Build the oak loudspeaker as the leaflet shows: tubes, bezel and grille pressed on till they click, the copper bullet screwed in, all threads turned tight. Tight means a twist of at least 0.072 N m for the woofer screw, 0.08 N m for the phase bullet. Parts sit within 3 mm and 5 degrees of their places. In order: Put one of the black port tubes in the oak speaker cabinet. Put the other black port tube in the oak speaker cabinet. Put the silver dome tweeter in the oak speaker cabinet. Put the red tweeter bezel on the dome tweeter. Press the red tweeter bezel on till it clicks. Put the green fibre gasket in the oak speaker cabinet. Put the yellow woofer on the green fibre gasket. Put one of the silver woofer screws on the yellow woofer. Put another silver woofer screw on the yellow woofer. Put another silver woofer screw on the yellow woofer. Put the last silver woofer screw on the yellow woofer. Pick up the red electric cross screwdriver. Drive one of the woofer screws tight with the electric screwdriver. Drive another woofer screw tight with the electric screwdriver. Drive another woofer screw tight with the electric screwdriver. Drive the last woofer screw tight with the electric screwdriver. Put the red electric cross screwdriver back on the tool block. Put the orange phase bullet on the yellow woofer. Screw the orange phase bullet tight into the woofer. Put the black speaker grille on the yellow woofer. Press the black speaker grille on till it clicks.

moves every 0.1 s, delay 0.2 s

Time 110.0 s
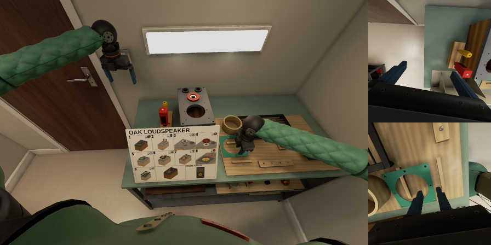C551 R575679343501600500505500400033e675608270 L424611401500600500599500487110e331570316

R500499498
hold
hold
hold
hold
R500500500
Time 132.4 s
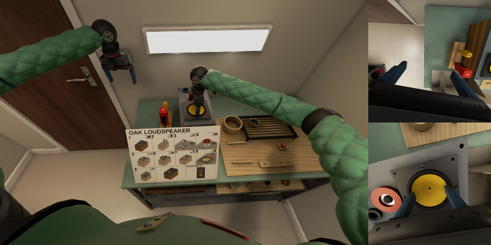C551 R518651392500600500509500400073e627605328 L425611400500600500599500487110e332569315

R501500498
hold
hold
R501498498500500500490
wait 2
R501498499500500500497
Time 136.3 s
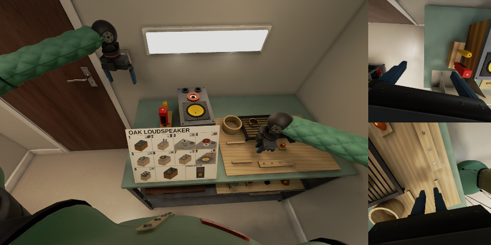C551 R600672336500600500488500401021e689589250 L424611401500600500599500487110e331570316

R519524486500501500500
R508521493
R502515498e498505506
R500509499
R499503499
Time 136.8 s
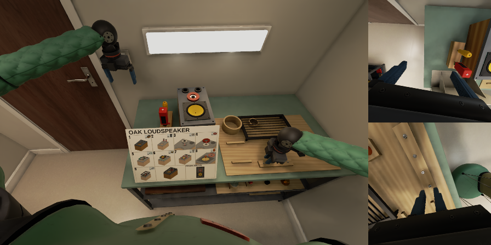C551 R609684330500600500486500401021e690587243 L424611401500600500599500487110e331570317

R499500499
hold
hold
hold
hold
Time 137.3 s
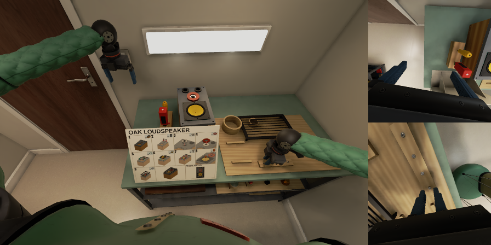C551 R609685330500600500486500401021e690587243 L424610401500600500599500487110e331570317

hold
R499499500
hold
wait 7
R500505498
R500511498
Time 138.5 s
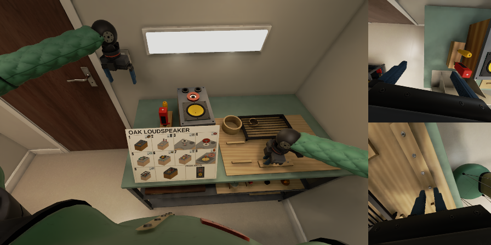C551 R609685330500600500486500401021e690587244 L424611401500600500599500487110e331570317

R500513498
R500510498
R500507498
R500505499
hold
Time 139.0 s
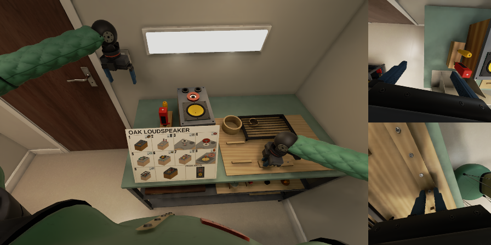C551 R609690330500600500486500401021e690589244 L424611401500600500599500487110e331570317

hold
R500499499500500500479
hold
hold
hold
hold
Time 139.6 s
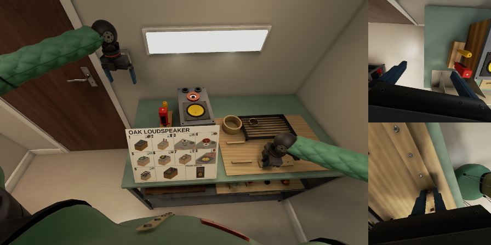C551 R609691330500600500486500401008e689590244 L424611401500600500599500487110e331570317

hold
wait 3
R500487499
R497475501
R487467509
R474466517500499500500
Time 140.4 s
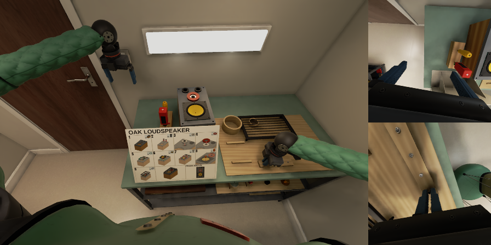C551 R608686330500600500486500401008e690588243 L424611401500600500599500487110e331570317

R464467525500498500500
R460471528500498500500
R458473529500497500500
R458474529500497500500e479516550
R459474528500497500500
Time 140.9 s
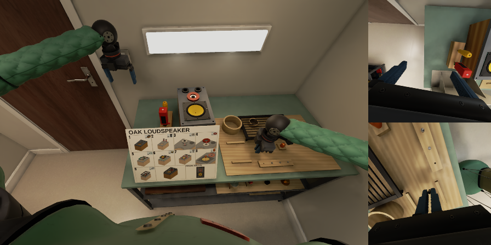C551 R591671343500600500489500401008e684594260 L424611401500600500599500487110e331570317

R459474528500497500500
R459474528500497500500
R459474528501497500500
R458474529501497500500
R459475528500497500500
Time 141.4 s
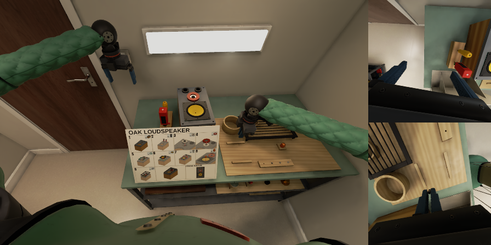C551 R569658358500600500495500400008e672600284 L424611401500600500599500487110e331570316

R459475529500497500500e465502549
R459477529501497500500e464500547
R457481530501497500500e461501546
R456486530500497501500
R455490531500497501500
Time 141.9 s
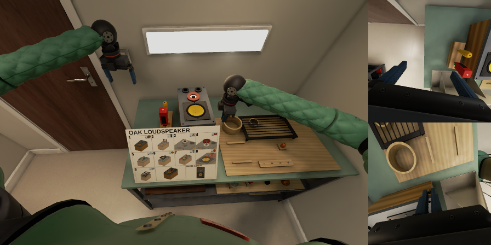C551 R547646373500600500500500400008e655601308 L424611401500600500599500487110e331569316

R455493532501497500500
R455494532501498500500
R455495531501498500500
R455495531501497500500
R455496531501497500500
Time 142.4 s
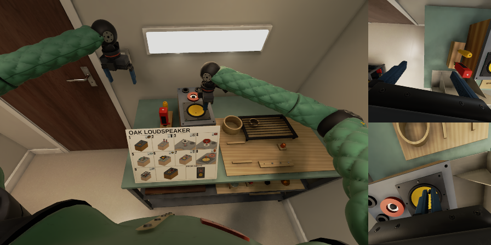C551 R523643390500600500505500400008e632602327 L425611400500600500599500487110e332569315

R457497530501497501500
R463499527501498501500e455495524
R472503520
R483506512
R493508505
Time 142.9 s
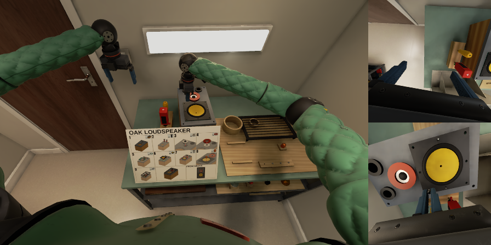C551 R503643405500600500509500400008e611600339 L425611400500600500599500487110e332569315

R499507501500499500500
hold
R501500498500500500500
hold
hold
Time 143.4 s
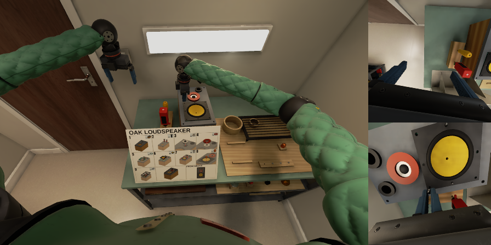C551 R500646407500600500510500400008e608601340 L425610400500600500599500487110e332569315

R501499499
hold
R502499498
hold
hold
hold
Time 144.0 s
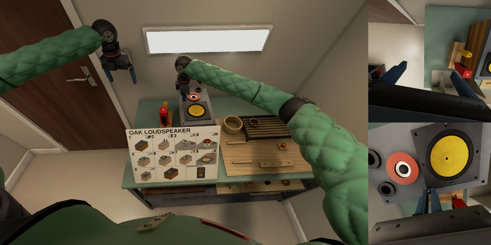C551 R501646407500600500509500400008e608601340 L425611400500600500599500487110e332569315

hold
hold
R502498499
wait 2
R501499498
R500501498
R500502499
R501502499
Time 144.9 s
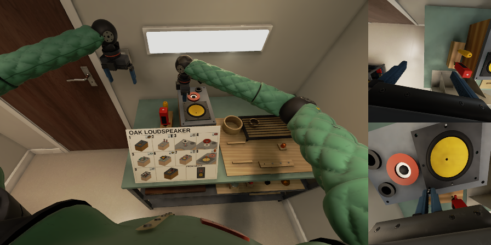C551 R501646406500600500509500400008e608601340 L425611400500600500599500487110e332569315

R502502499
R501502498
R501502498
R501502499
R501503499
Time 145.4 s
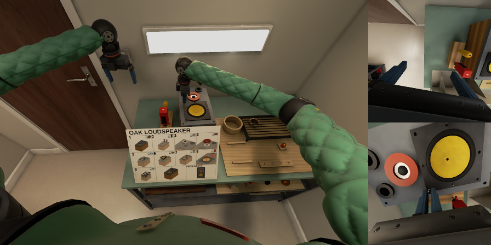C551 R501648406500600500509500400008e608602339 L425611400500600500599500487110e332569315

R500503499
R501503499
R501502499
R501502499
R501502499
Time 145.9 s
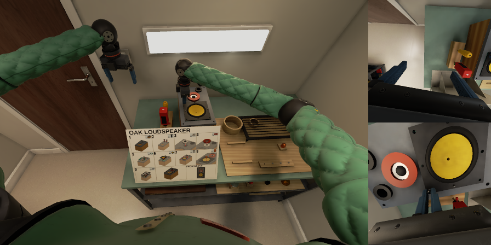C551 R501651407500600500509500400008e608603339 L425611400500600500599500487110e332569315

R501502499
hold
hold
R501499499
hold
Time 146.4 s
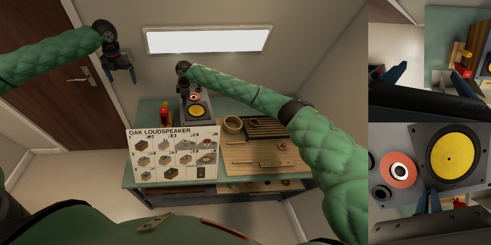C551 R501652407500600500509500400008e608604339 L425610400500600500599500487110e332569316

hold
hold
R501499499500500500511
hold
hold
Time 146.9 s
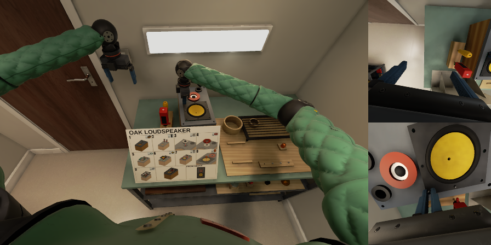C551 R501651407500600500509500400008e608604339 L425611400500600500599500487110e332569316

hold
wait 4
R501498498
R500497498
hold
hold
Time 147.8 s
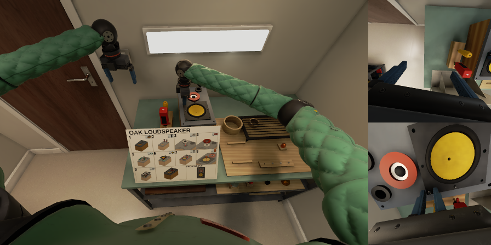C551 R501651406500600500509500400019e608604339 L425610400500600500599500487110e332569315

R501499499
hold
R504492497
R508483494
R521482486500501500500
R536488476
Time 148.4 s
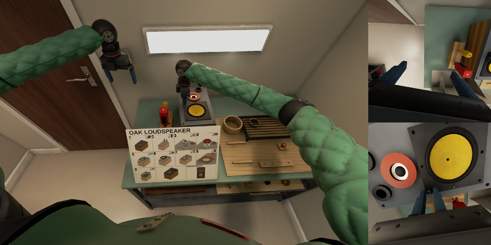C551 R502648406500600500509500400019e610603339 L425611400500600500599500487110e332569315

R547495469500502500500
R550499467500503500500
R550501467500503500500
R549502467499503500503
R549503467499503500500e542498469
